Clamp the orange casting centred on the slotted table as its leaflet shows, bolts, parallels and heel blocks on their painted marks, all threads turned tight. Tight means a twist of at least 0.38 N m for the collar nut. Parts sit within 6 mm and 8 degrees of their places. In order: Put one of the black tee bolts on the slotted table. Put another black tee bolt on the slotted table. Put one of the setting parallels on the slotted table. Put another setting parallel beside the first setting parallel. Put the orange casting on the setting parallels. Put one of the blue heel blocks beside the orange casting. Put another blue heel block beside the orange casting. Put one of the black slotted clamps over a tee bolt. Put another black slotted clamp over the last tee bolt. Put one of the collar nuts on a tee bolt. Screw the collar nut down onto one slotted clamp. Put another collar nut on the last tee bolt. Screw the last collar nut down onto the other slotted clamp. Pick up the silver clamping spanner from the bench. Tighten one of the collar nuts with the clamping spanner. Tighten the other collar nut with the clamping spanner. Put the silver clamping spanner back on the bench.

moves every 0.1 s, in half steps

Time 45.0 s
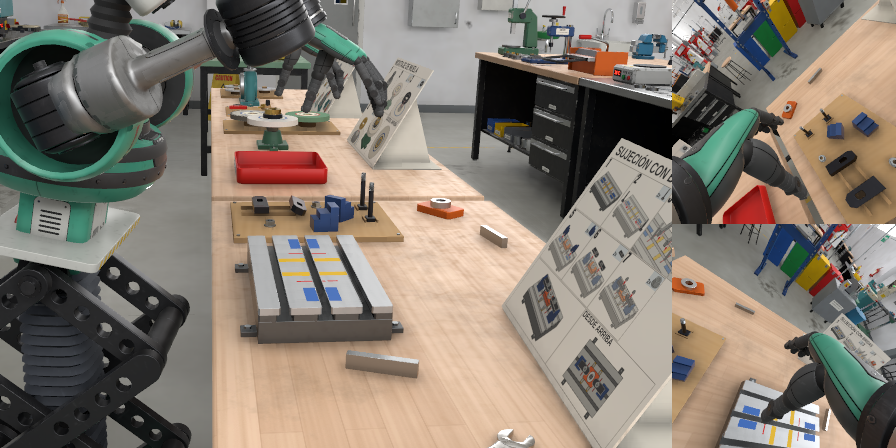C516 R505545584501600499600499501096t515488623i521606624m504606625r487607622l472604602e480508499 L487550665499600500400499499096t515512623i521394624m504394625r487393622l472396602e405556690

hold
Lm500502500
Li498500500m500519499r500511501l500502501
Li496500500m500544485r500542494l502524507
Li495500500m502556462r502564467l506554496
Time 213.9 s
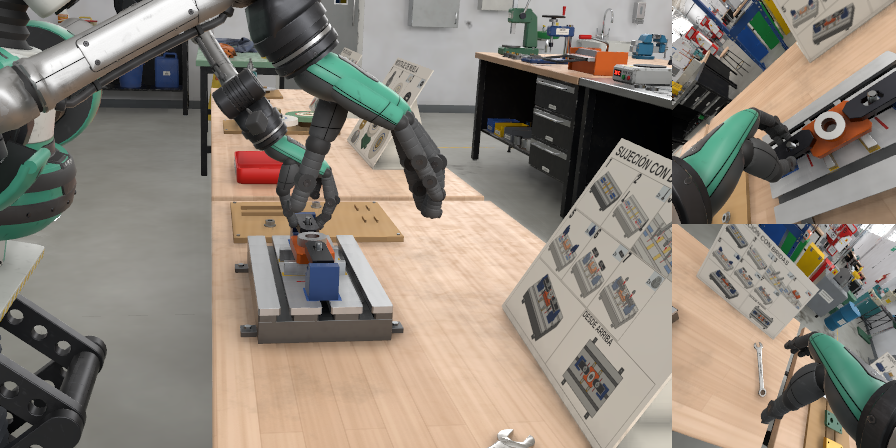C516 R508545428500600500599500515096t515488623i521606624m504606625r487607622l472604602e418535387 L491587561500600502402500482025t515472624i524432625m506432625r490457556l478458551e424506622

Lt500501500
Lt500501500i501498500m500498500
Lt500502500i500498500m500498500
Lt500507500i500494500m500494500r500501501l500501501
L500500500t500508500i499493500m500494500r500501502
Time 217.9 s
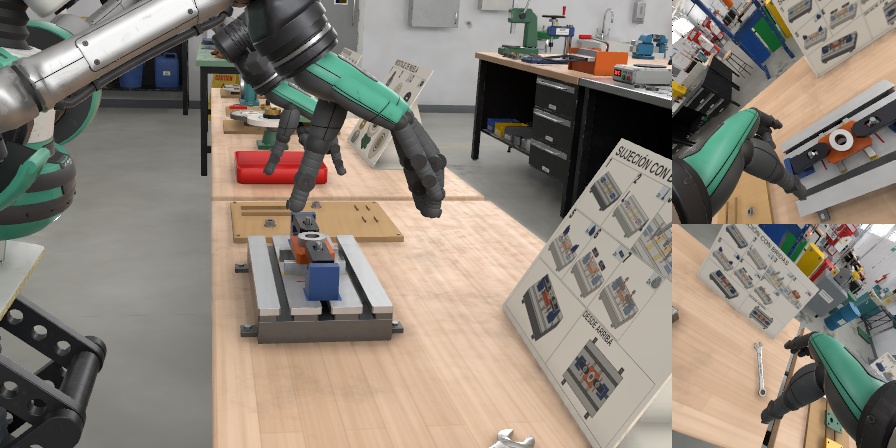C516 R508545428500600500599500515096t515488623i521606624m504606625r487607622l472604602e418535387 L491566561500600501402500482070t515512623i515399625m506456574r490459566l479461559e416500622

hold
hold
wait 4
L500498500 B500500501
B500497507
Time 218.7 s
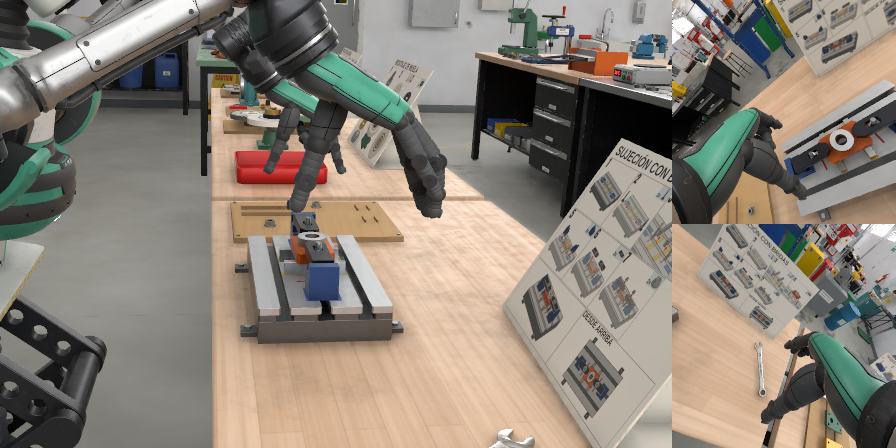C516 R508545428500600500599500515096t515488623i521606624m504606625r487607622l472604602e418535387 L491566561499600501402500482069t515512623i515399625m506456574r490459566l479461559e416500622

B502492522
B503485540
B505480556
B505477564
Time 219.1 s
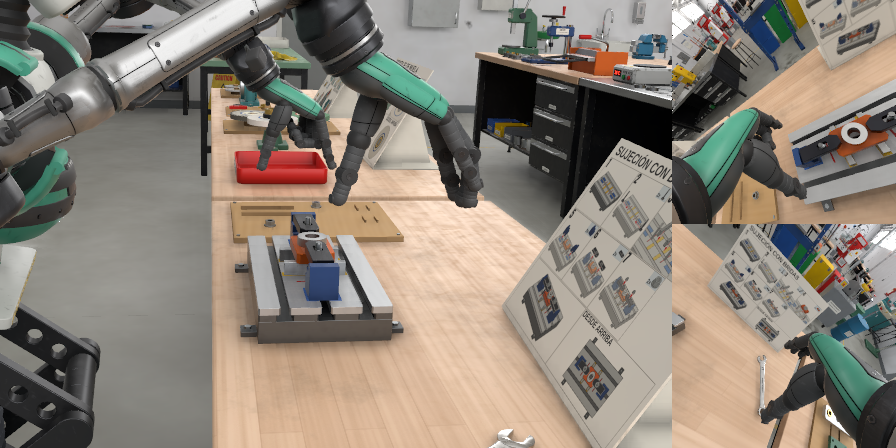C516 R519545438500600500596500526096t515488623i521606624m504606625r487607622l472604602e432535387 L487566568499600501405500470069t515512623i515399625m506456574r490459566l479461559e407500621

B506477564
B505480557
B504485543
B501492524
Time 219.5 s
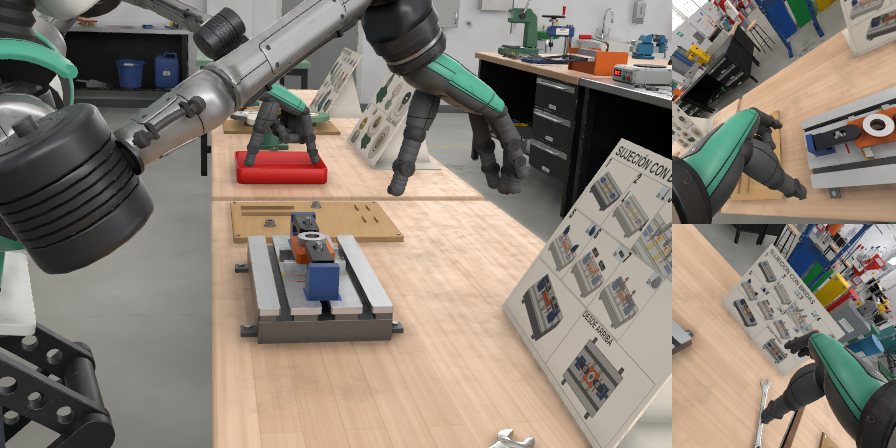C516 R531545451500600500592500539096t515488623i521606624m504606625r487607622l472604602e454535389 L481566575499600501409500457069t515512623i515399625m506456574r490459566l479461559e393500616

hold
hold
hold
hold
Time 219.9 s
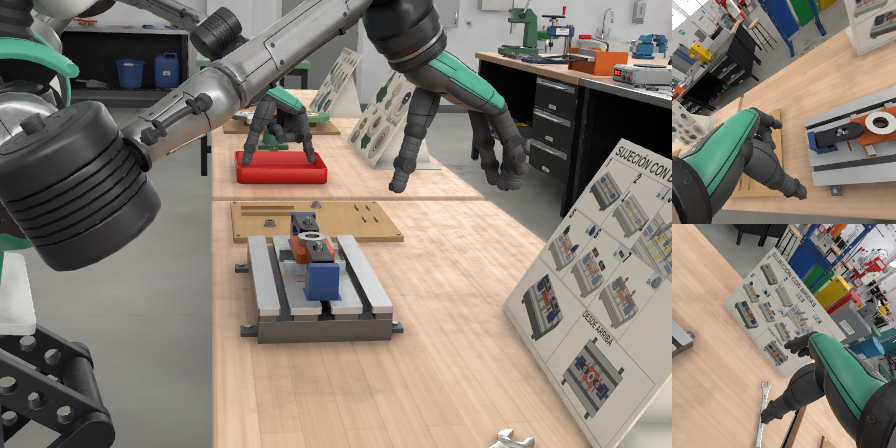C516 R531545453500600500591500540096t515488623i521606624m504606625r487607622l472604602e456535390 L480566576499600501410500456069t515512623i515399625m506456574r490459566l479461559e391500616

hold
hold
hold
hold
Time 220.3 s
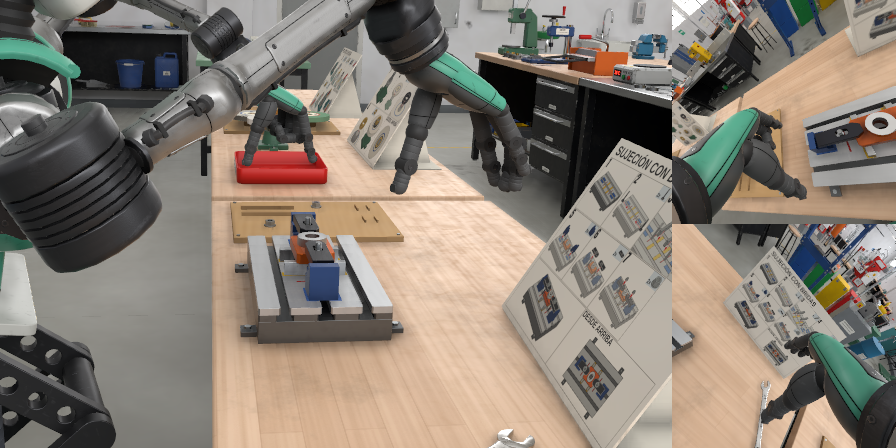C516 R531545452500600500592500540096t515488623i521606624m504606625r487607622l472604602e456535390 L480566576499600501410500456069t515512623i515399625m506456574r490459566l479461559e391500616

hold
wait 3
L500494500
L500490500
L500490500
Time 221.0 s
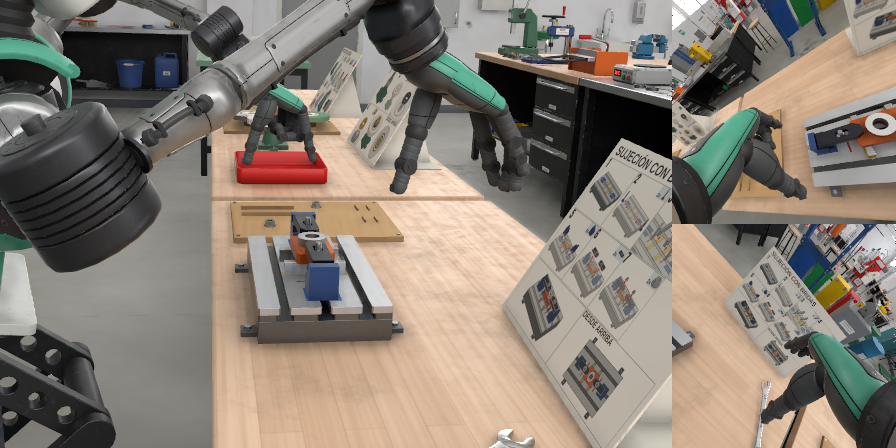C516 R531545452500600500592500540096t515488623i521606624m504606625r487607622l472604602e456535390 L480565576499600501410500456070t515512623i515398625m506456574r490459566l479461559e391500616

hold
hold
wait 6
L498498502
L499496508500498500500
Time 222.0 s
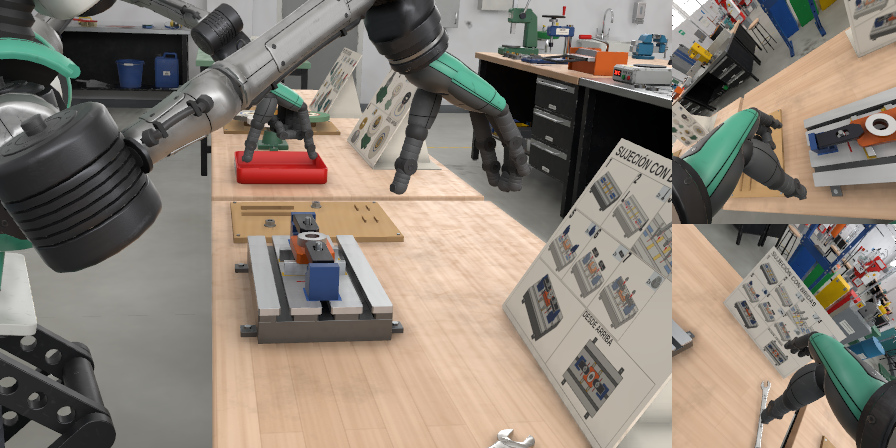C516 R531545452500600500592500540096t515488623i521606624m504606625r487607622l472604602e456535390 L480564576499600501410500456070t515512623i515398625m506456574r490459566l479461559e391499616

L498494518502494498500
L496492531504490498500e484494500
L493488541504488498500e478492499
L492484551504486498500e472492499
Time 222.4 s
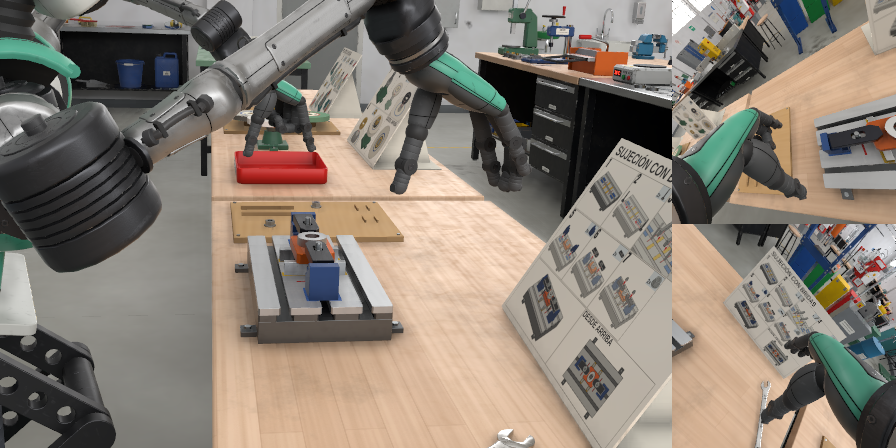C516 R531545452500600500592500540096t515488623i521606624m504606625r487607622l472604602e456535390 L479563582500600503413502451070t515512623i515398625m506456574r490459566l479461559e388499616

L489482560504482498500e466494502
L484480568503478496500e462494501
L479478577503476496500e456496501
L474476584503474494500e450498500
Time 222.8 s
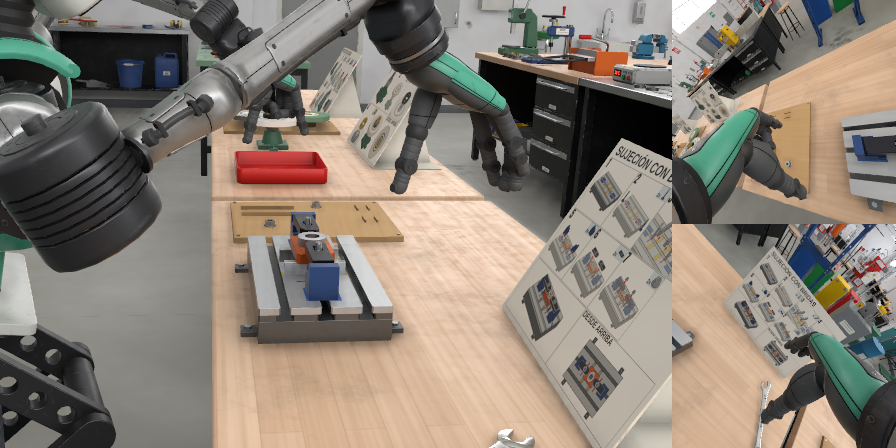C516 R531545452500600500592500540096t515488623i521606624m504606625r487607622l472604602e456535390 L476558597503600505422505438070t515512623i515398625m506456574r490459566l479461559e380498616

L469474589501472494500e448502500
L463474589501470492500e444504501
L459476592499468492500e444508501
L453480590497468492500e442514501
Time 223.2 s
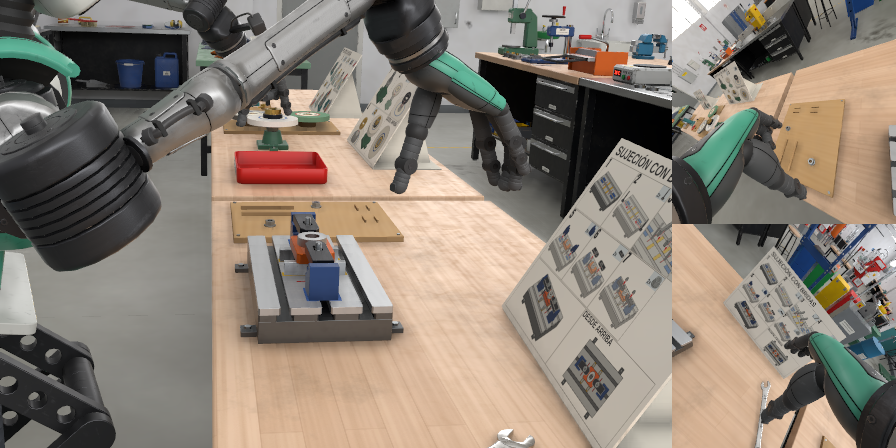C516 R531545452500600500592500540096t515488623i521606624m504606625r487607622l472604602e456535390 L469554615507600505437509423070t515512623i515398625m506456574r490459566l479461559e369499617

L447484589495468493500e442522501
L444488586493468493500e442526501
L442496582491466491500e446532501
L443504574489468491500e448536502
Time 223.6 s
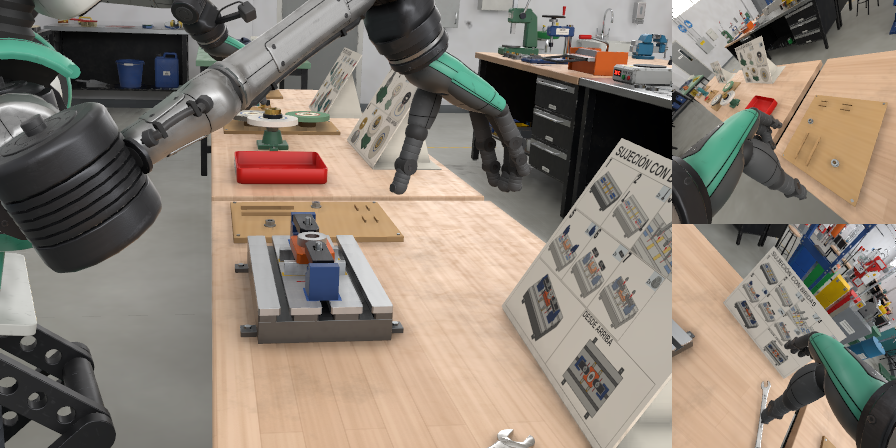C516 R531545452500600500592500540096t515488623i521606624m504606625r487607622l472604602e456535390 L458553631513599501455507411070t515512623i515398625m506456574r490459566l479461559e357505617

L445512563487470492500e454542504
L452520554483474492500e458546505
L459530545481476492500e469554508
L468534534481480492500e475556509
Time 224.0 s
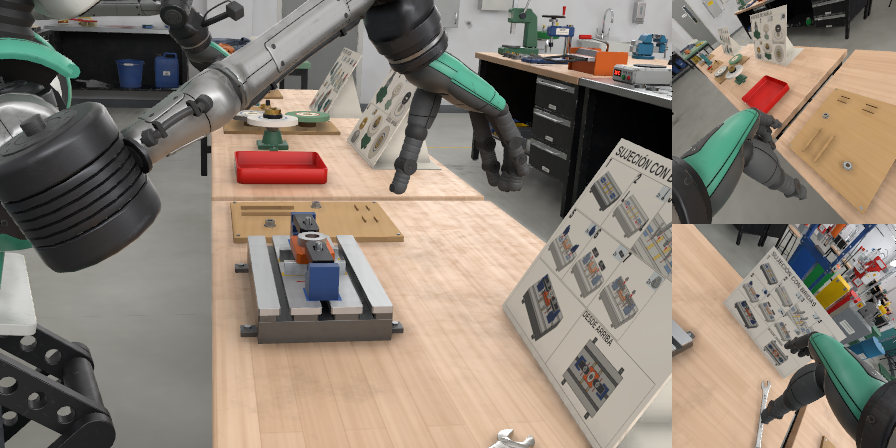C516 R531545452500600500592500540096t515488623i521606624m504606625r487607622l472604602e456535390 L451556640519598492470498405070t515512623i515398625m506456574r490459566l479461559e348515619

L476540521481482494500e487558512
L489542511481486496500e496562515
L500544502479490497500e506560515
L513542492481496496500e516558516
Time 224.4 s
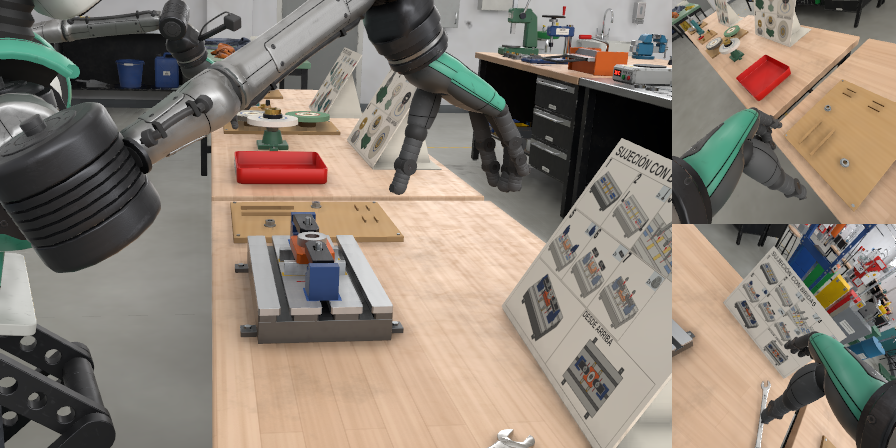C516 R531545452500600500592500540096t515488623i521606624m504606625r487607622l472604602e456535390 L449566642524595479479484403070t515512623i515398625m506456574r490459566l479461559e347527621

L522540481484498498500e522552517
L529536474486502500500e530542518
L535530470486504502500
L540526467490506503500
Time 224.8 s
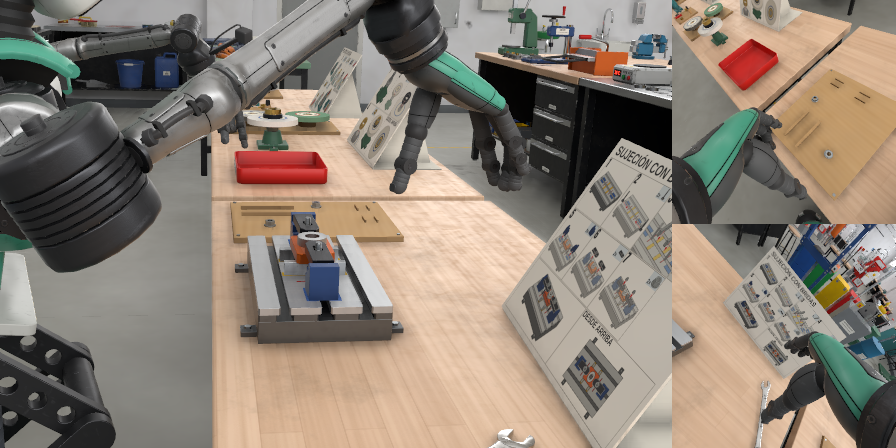C516 R531545452500600500592500540096t515488623i521606624m504606625r487607622l472604602e456535390 L454571637523593471478476406070t515512623i515398625m506456574r490459566l479461559e352536624

Re500500500 L542520463495506505500e548522516
L542514463497508506500e550510516
L544504462501510506500e552498514
L544504462503510508500e552496512
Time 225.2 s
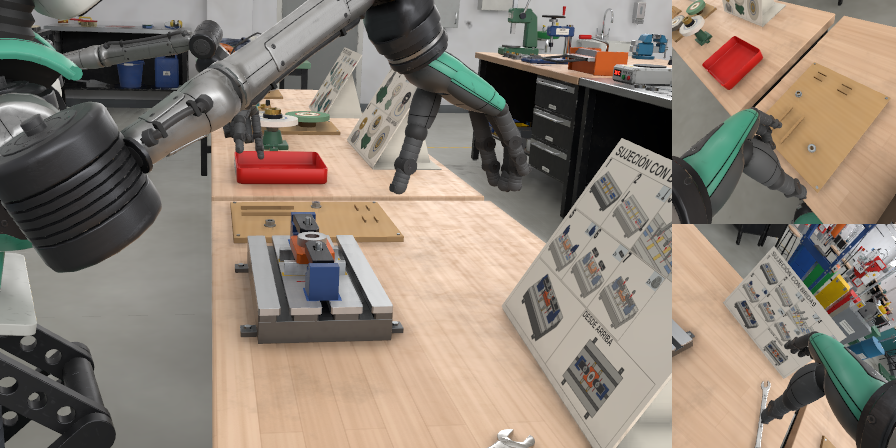C516 R531545452500600500592500540096t515488623i521606624m504606625r487607622l472604602e456535390 L464574629517593468473473408070t515512623i515397625m506456574r490459566l479461559e362539627

L535500470507508507500e547488508
L531494474509506507500e545480507
L528490478511506509500e541474505
L522488483513506508500e538472501
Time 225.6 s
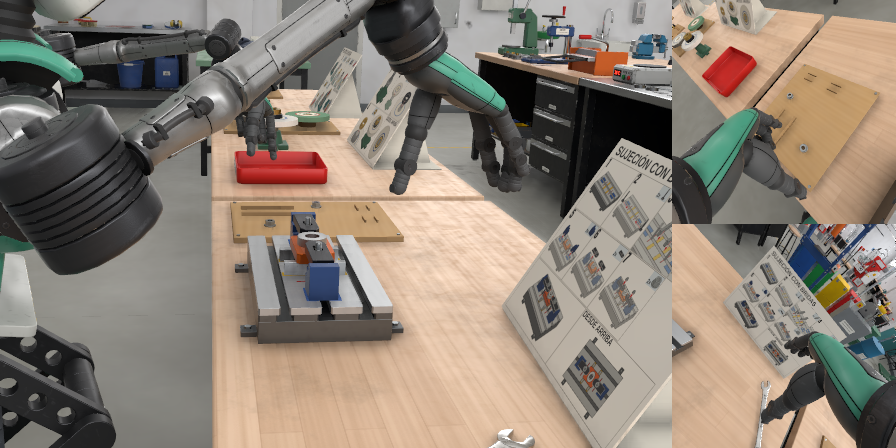C516 R531545452500600500592500540096t515488623i521606624m504606625r487607622l472604602e456535390 L469574624510596474470478407070t515512623i515397625m506456574r490459566l479461559e371535628

L519486490515504508500e534468500
L513482494515502508500e530466498
Re498500500 L510484499515502508500e526466497
L508482501515500506500e519468494
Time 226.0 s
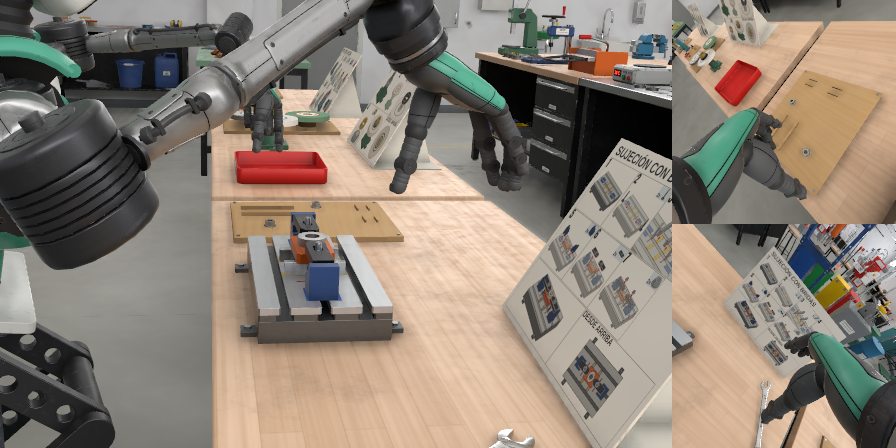C516 R531545452500600500592500540096t515488623i521606624m504606625r487607622l472604602e455534389 L472570624504599484469486406070t515512623i515397625m506456574r490459566l479461559e377529628

L507482505515500506500e517468494
L503480508515498506500e513470494
L501480508513498504500e509474495
L499482508512498502500e507472493
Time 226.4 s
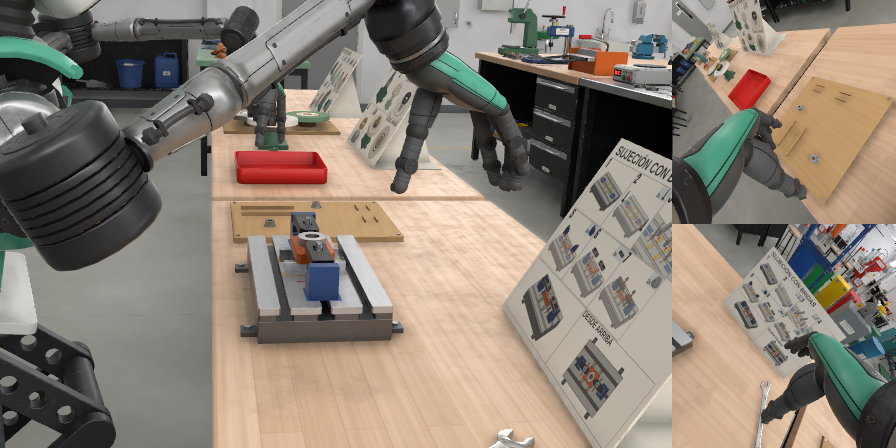C516 R532545452500600500592500540096t515488623i521606624m504606625r487607622l472604602e456535390 L472567625501600494471495405070t515512623i515397625m506456574r490459566l479461559e380523627

L499486508510498503500e509476493
L499488508508498503500e505484495
L499490506506498503500e502490498
L499492504e504492498
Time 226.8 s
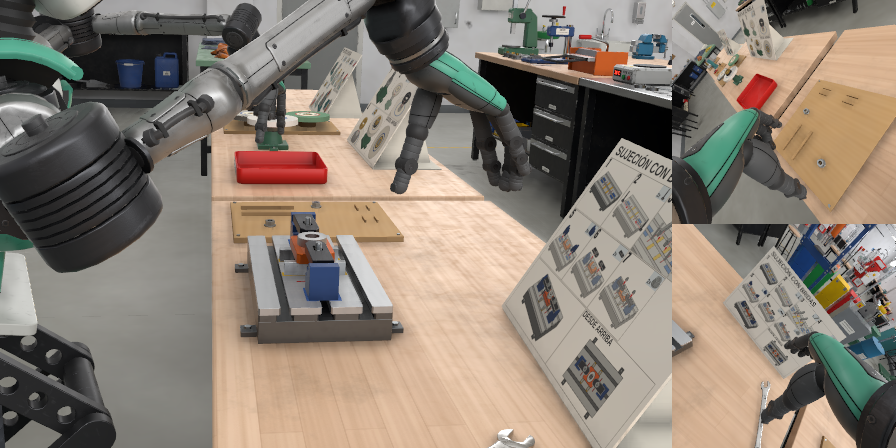C516 R532545452500600500592500540096t515488623i521606624m504606625r487607622l472604602e456535390 L472564627499600500472500404070t515512623i515397625m506456574r490459566l479461559e381519626

Le500492498
hold
hold
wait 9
L498500500t501498501i500501500
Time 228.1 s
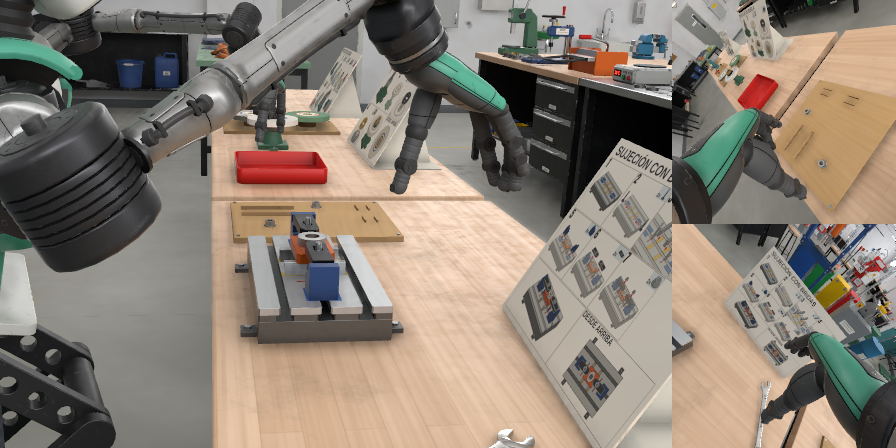C516 R531545452500600500592500540096t515488623i521606624m504606625r487607622l472604602e456535390 L472564627499600500472500404071t515512623i515396624m506456574r490459566l479461559e381518625

L498510500t500489502i499506501
L498522502502500500500t500483502i499511501
L500546502t500486501i500509500
L500566502t500491500
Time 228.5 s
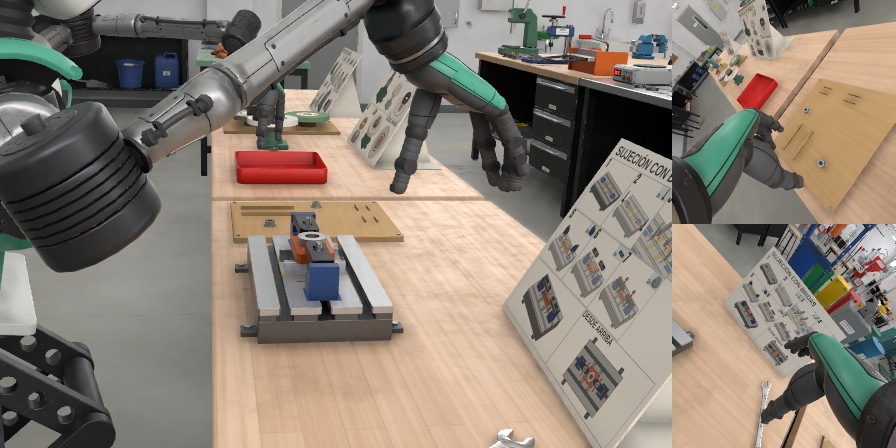C516 R531545452500600500592500540096t515488623i521606624m504606625r487607622l472604602e456535390 L472568628499600501472501404050t515497625i515408626m506456574r490459566l479461559e381520626

L498582500t500492499i500506499
L498590500t500490499i500509499
L498590500t500490500i500510500e508518503
L500584500t500489500i500511500
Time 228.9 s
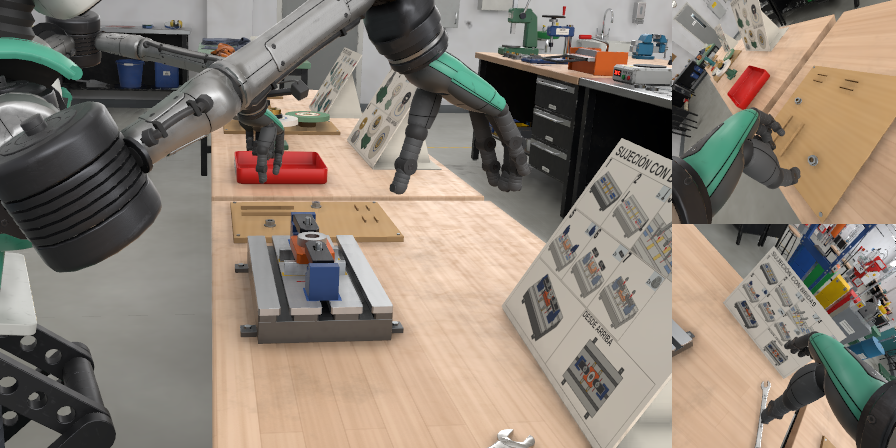C516 R531545452500600500592500540096t515488623i521606624m504606625r487607622l472604602e456535390 L471586628499600501472500404035t515487624i515418625m506456574r490459566l479461559e382524627

L500570500t500490500i500512500
L498558500t500491500i500511500
L498538500t500499499i500505499e504520501
L498522500500498500500t501489497i501513497m500500498r500500498l500500498e504516501
